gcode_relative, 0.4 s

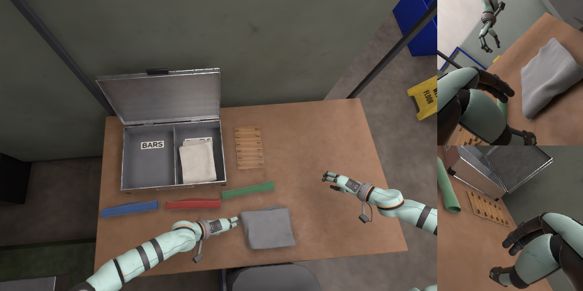R 456 -240 962, 24 24 -94, 67 66 34, 28, tips 13 19 104, 18 60 105, 3 59 105. L 334 152 941, 7 -29 -95, -27 92 -30, 55, tips 12 -6 104, 17 -73 105, 3 -73 105. Base. Camera 296 191 1891, 34 -3 -94, -8 -100 0

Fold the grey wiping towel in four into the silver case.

T1 G91 G1 X0.0 Y0.0 Z0.0 A0.0 B0.0 C0.0 S28.3
T2 G91 G1 X-22.7 Y-25.9 Z-24.1 A-7.2 B-2.8 C-8.4 S54.6
